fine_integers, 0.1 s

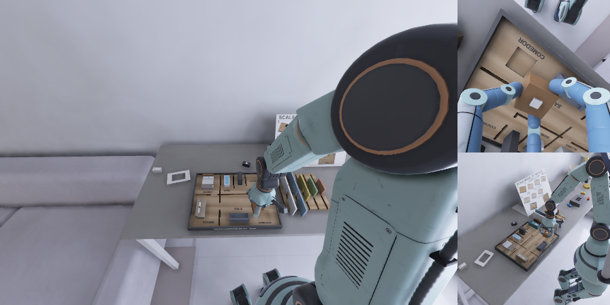R 291 -42 92, 1 1 -100, 22 98 1, 41, tips 0 -24 146, 27 16 146, -26 16 146. Base. Camera 50 181 692, 67 -26 -69, -36 -93 0
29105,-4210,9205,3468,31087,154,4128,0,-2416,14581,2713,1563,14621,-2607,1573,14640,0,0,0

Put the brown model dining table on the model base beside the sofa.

27400,-6998,6905,5093,30880,11,2640,0,-1939,14408,1622,1210,14309,-1505,1228,14321,8,16,0
